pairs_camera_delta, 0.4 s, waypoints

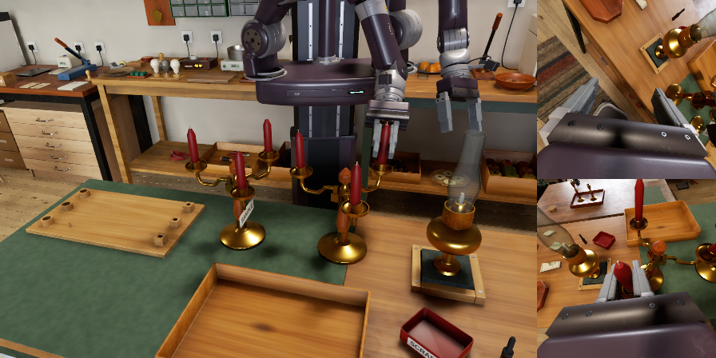R 258 -63 886, -21 89 -40, -97 -12 23, 23. L 482 -128 985, 6 100 -7, -91 2 -42, 94. Base. Camera 633, -5 -87 -49

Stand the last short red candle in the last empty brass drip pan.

R: position x=-1 y=+4 z=+3 rotation rx=+0.3 ry=+0.6 rz=+0.9 grip=-23 | L: rotation rx=+0.0 ry=+0.0 rz=-0.1 | base forward=+0 left=+0 turn_left=+0.0
